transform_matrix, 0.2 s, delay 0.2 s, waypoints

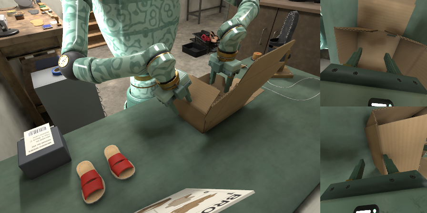R 485 -109 98, 1 41 -91, -5 91 41, 54. L 463 101 88, -5 0 -100, 100 1 -5, 64. Base. Camera 873 -437 502, -66 41 -63, 55 83 -5
right matrix: -0.999 -0.053 0.009 0.485 -0.045 0.910 0.412 -0.109 -0.030 0.411 -0.911 0.098; gripper: 0.054
left matrix: -0.013 0.999 -0.053 0.463 1.000 0.013 0.003 0.101 0.004 -0.053 -0.999 0.088; gripper: 0.064
base: 0.000 0.000 0.000

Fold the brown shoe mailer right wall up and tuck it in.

right matrix: -0.999 -0.050 0.020 0.485 -0.038 0.923 0.384 -0.108 -0.038 0.382 -0.923 0.094; gripper: 0.055
left matrix: -0.011 0.999 -0.049 0.463 1.000 0.011 -0.001 0.101 0.000 -0.049 -0.999 0.090
base: 0.000 0.000 -0.001
